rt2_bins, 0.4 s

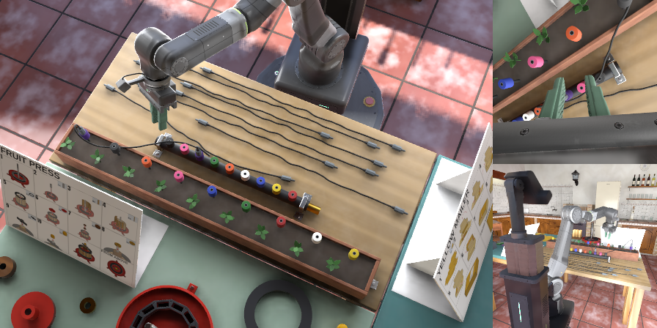R 589 -297 212, 42 6 -91, -49 -83 -28, 24. Base. Camera 1107 190 1519, -34 -16 -92, -36 93 -3

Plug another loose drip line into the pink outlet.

0 119 204 117 160 161 100 198 128 128 128
